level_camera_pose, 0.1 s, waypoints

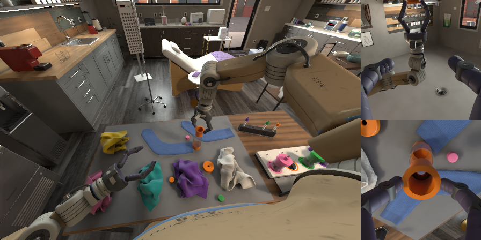R 107 496 412, 0 100 0, -73 0 68, 43, tips 0 -29 146, 0 30 146. L -131 426 220, 73 0 68, -68 -1 73, 69, tips 0 43 146, 0 -43 146. Base. Head -22 46. Camera 1508, 0 72 69, 100 0 0
R527624353500600500427500568043t500500500i500500500 L467606305573500568432499573069t500500500i500500500 B500500500 E500500

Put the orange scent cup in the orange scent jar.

R525628352500600500427500568028t500516496i500476493 B500501500 E502500
